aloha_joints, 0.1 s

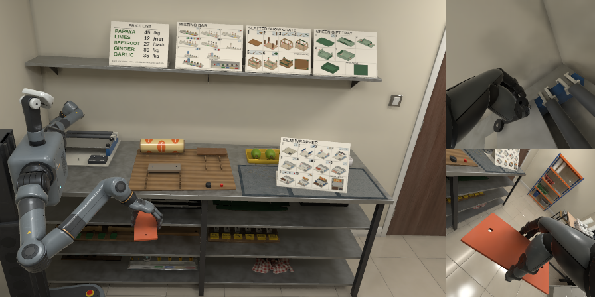R joints 3 63 3 138 50 -87 42, 486 -304 201, -1 0 -100, 100 -1 -1, 84, tips 17 -4 124, 28 97 125, 6 97 125, -17 97 121. L joints -28 66 52 45 22 -97 98, -57 874 124, -2 1 -100, 98 -17 -2, 20, tips 17 -26 124, 25 -61 124, 6 -63 125, -14 -43 57. Torso joints 675. Base. Camera 482 -1522 1131, 23 87 -43, 97 -22 6
[-0.492, 1.152, 0.901, 0.777, 0.389, -1.700, 1.712, 0.20, 0.017, -0.026, 0.124, 0.025, -0.061, 0.124, 0.006, -0.063, 0.125, -0.014, -0.043, 0.057, 0.056, 1.101, 0.050, 2.417, 0.864, -1.524, 0.737, 0.88, 0.017, -0.004, 0.124, 0.028, 0.097, 0.125, 0.006, 0.097, 0.125, -0.017, 0.097, 0.121, 0.675, 0.000, 0.000, 0.000]

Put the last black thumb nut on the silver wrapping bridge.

[-0.493, 1.152, 0.901, 0.777, 0.389, -1.700, 1.712, 0.05, 0.018, -0.049, 0.116, 0.024, -0.050, 0.121, 0.006, -0.050, 0.119, -0.014, -0.043, 0.057, 0.056, 1.101, 0.051, 2.417, 0.865, -1.525, 0.737, 0.72, 0.018, 0.028, 0.125, 0.033, 0.078, 0.127, 0.001, 0.087, 0.125, -0.024, 0.091, 0.122, 0.675, 0.000, 0.000, 0.000]
